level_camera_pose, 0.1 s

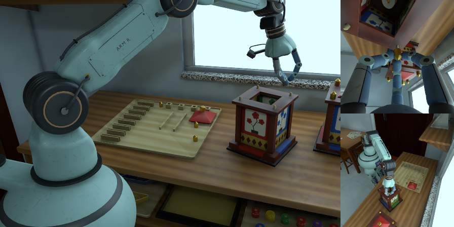R 359 407 1021, 29 95 -7, 66 -15 74, 10, tips 0 -15 146, 14 9 146, -6 4 142. Base. Camera 660, -3 45 89, 100 6 0
R590602505529595493566485574010t500500500i500500500m500500500 B500500500

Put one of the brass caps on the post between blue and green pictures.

R594605503530595493565485575000t500507497i492490495m502499499
